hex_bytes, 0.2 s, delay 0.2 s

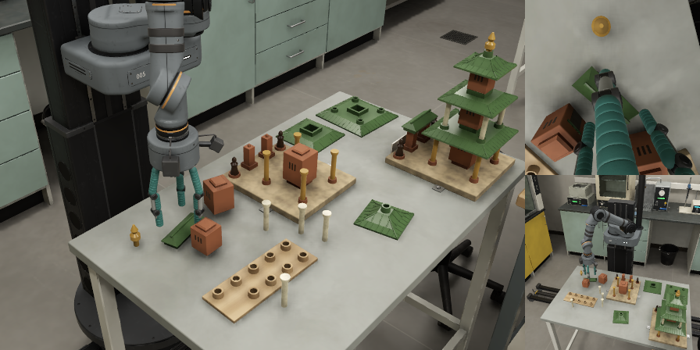R -174 806 1028, 0 100 0, -88 0 48, 77. Camera 856, 0 57 82, 100 0 0

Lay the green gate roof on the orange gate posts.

8048038A2800800800653
